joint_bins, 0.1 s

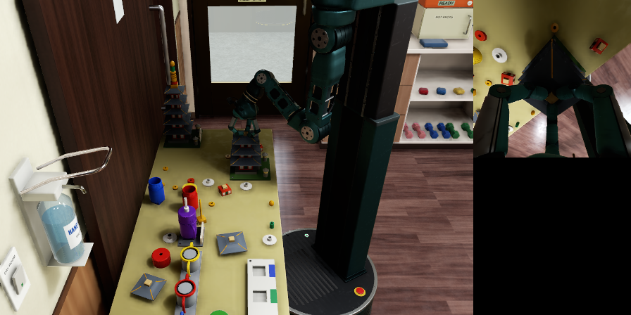R joints 73 -3 126 34 -98 134, 226 -262 889, 0 0 -100, -97 25 0, 18, tips 0 -17 135, 14 8 136, -17 10 136. Torso joints 715. Base. Camera 951 1019 1808, -39 -72 -57, -88 48 -1

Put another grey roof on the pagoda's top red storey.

127 129 130 128 126 130 38 128 127 128 128 128 128 127 129 128 128 128 128 128
